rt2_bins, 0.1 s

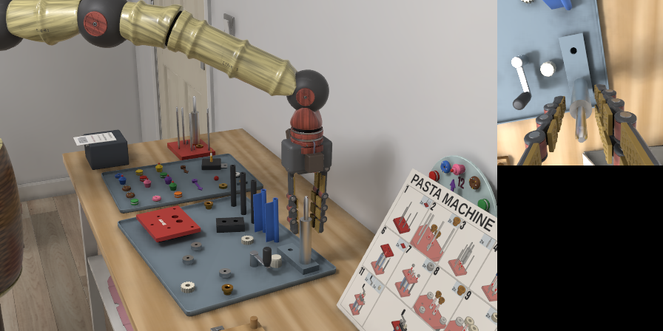R 616 -596 113, 0 0 -100, 96 -28 1, 36. Base. Camera -209 -1566 745, 54 76 -37, 81 -58 -1

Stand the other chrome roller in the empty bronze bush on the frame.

0 128 128 128 128 128 128 221 128 128 128
